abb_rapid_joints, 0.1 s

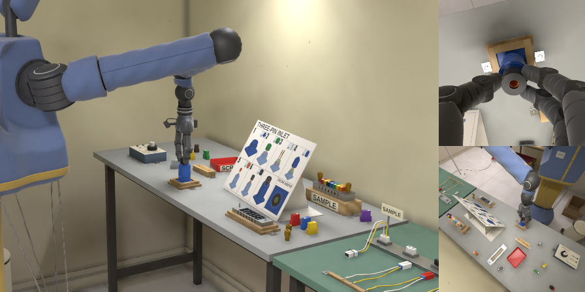R joints 108 34 -114 115 -71 7 104, 687 -142 114, 0 1 -100, 43 91 1, 22, tips 0 -23 176, 15 22 178, -15 22 178. Torso joints 648. Camera -1011 -2245 859, 65 72 -25, 75 -66 1
MoveAbsJ [107.5,34.2,-114.2,114.6,-71.1,7.0,103.6], vmax, fine, tool0;
g_MoveTo 21.9;
Set_thumb [0.0,-22.6,176.4];
Set_index [15.2,22.1,177.6];
Set_middle [-15.2,21.6,177.8];
Set_torso [648.5];

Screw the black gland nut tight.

MoveAbsJ [106.8,34.6,-113.3,114.6,-71.8,6.6,112.5], vmax, fine, tool0;
g_MoveTo 7.1;
Set_thumb [0.0,-0.2,167.5];
Set_index [15.2,5.1,171.7];
Set_middle [-15.2,6.0,172.5];
